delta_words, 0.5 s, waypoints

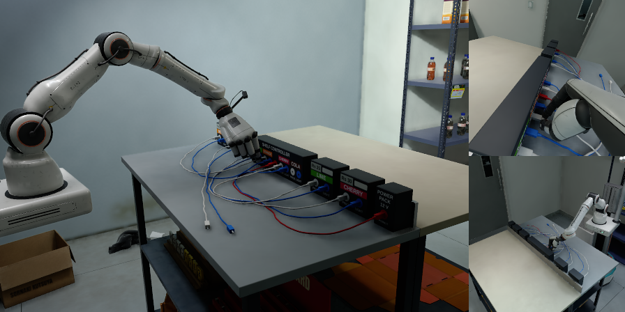R 63 448 1489, 33 93 18, 36 5 -93, 0, tips 20 57 176, 24 78 179, 9 64 89, -14 61 80, -31 59 72. Base. Camera 492, -1 28 96, 100 4 0

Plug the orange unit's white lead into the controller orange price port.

R right 9 up 4 away 9 tipright 1t503516495i503478491m500499500r500500500l501499500 B500500500
